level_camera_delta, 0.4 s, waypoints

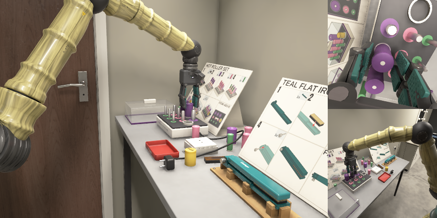R 113 277 1269, -1 100 0, -95 -1 -30, 45. Camera 1240, 0 23 97, 100 -1 0

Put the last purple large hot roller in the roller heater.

R520460470495484498503
